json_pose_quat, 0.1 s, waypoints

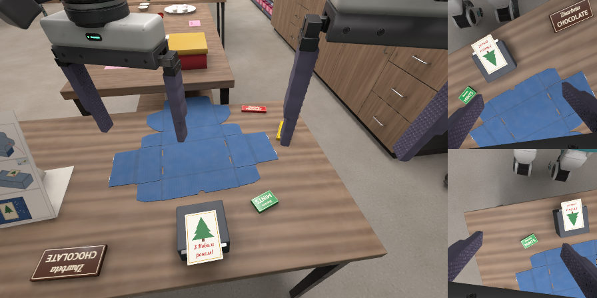R 359 -99 382, 0 0 -100, 0 100 0, 128. L 393 199 329, 0 0 -100, 0 100 0, 128. Base. Head 10 46. Camera 149 14 562, 68 12 -72, 18 -98 0
{"right": {"position": [0.359, -0.099, 0.382], "rotation": [0.001, 0.000, -1.000, -0.001], "gripper": 0.128}, "left": {"position": [0.393, 0.199, 0.329], "rotation": [0.001, -0.001, 1.000, 0.000], "gripper": 0.128}, "base": [0.000, 0.000, 0.000], "head": [0.180, 0.808]}

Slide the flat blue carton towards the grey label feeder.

{"right": {"position": [0.359, -0.098, 0.382], "rotation": [0.000, 0.000, -1.000, 0.000]}, "left": {"position": [0.392, 0.201, 0.329]}, "base": [0.030, 0.002, 0.117]}
